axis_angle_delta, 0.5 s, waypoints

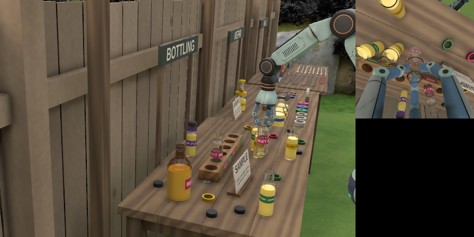R 462 -147 194, -1 0 -100, 14 99 0, 24, tips 0 -20 145, 17 10 146, -18 10 146. Base. Camera 266 1652 743, 30 -91 -30, -94 -33 4

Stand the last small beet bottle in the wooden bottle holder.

position: 11.9 -1.3 2.2; rotation: 0.42 -0.90 -0.08 0.3; gripper: 1.0; thumb: 0.0 1.9 -1.0; index: -2.4 -1.3 -1.6; middle: 2.4 -1.4 -1.6
base: 0.0 0.0 0.0
